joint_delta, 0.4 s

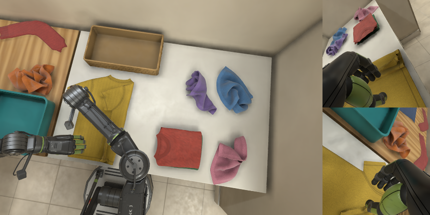R joints 87 -1 -83 55 91 -66 -33, 558 107 117, 11 -18 -98, 10 98 -17, 32, tips 15 23 124, 21 70 125, 4 70 125, -12 70 122, -28 73 109. L joints 64 56 -67 126 93 -59 -20, 352 96 107, 0 -9 -100, -12 99 -9, 32, tips 15 -23 124, 21 -70 125, 4 -70 125, -13 -71 122, -28 -73 109. Torso joints 352. Base. Camera 443 -265 897, 19 3 -98, 16 -99 0

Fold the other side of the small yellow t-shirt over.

R474549516612503517555500t500500500i500500500m500500500r500500500l500500500 L518512520417558453425501t500500500i500500500m500500500r500500500l500500500
